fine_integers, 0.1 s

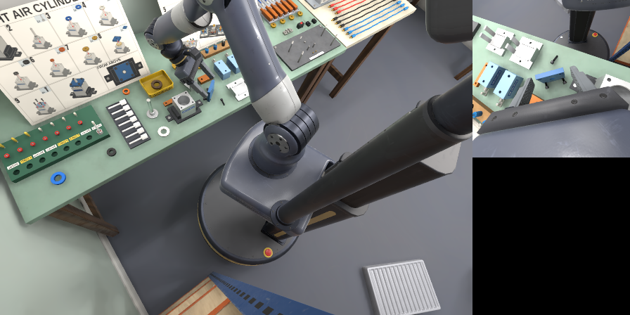R 388 -109 862, -65 -20 -74, -29 96 0, 76. Base. Camera 76 396 1608, 10 -40 -91, -85 -52 13
38775,-10927,86219,3584,-23754,1389,7557,0,0,0

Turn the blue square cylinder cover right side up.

38778,-10925,86219,3584,-23754,1389,7557,-1,-3,-3
